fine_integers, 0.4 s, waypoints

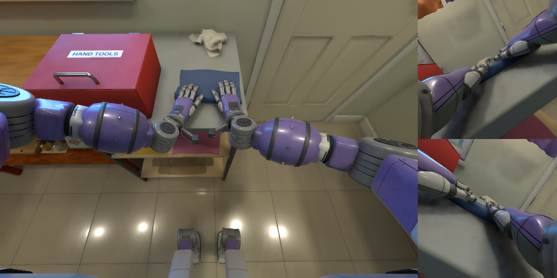R 540 -52 816, 45 12 -89, 89 2 45, 29, tips 55 104 74, 27 143 97, 4 154 102, -18 146 96. L 524 64 815, 43 -17 -89, -89 11 -45, 29, tips 56 -104 74, 27 -143 96, 4 -153 102, -18 -145 97. Base. Head 0 62. Camera 142 0 1316, 47 0 -88, 0 -100 0
54030,-5218,81625,19566,20471,5999,2917,5544,10424,7402,2685,14314,9664,436,15368,10158,-1764,14562,9644,52363,6425,81463,-18618,21615,-6182,2910,5579,-10395,7432,2709,-14297,9646,440,-15312,10213,-1760,-14514,9709,0,0,0,8,10815

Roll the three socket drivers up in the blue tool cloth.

56178,-5193,81415,19529,20624,5863,2909,5600,10446,7427,2699,14361,9623,437,15367,10158,-1764,14262,9844,54605,6156,81232,-18640,21695,-6073,2868,5590,-10442,7463,2702,-14386,9685,441,-15318,10217,-1760,-14414,9809,23,8,0,10,10813
